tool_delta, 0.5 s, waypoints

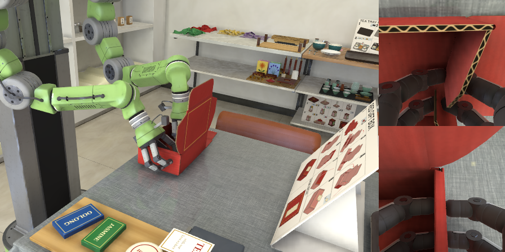R -23 521 828, 59 73 -34, -43 -7 -90, 5, tips 20 -12 128, 18 10 126, -18 9 127, -18 -12 127. L 24 530 1017, 17 98 -8, 45 0 89, 0, tips 20 11 145, 18 -2 141, -18 -8 144, -18 6 143. Base. Camera 551, 3 42 91, 100 -6 0

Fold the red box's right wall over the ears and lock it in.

R496498507502509505495t499506495i500491493m500492493r500503500 L506502513500502500500t501482491i500520489m500517492r500484492 B500500500
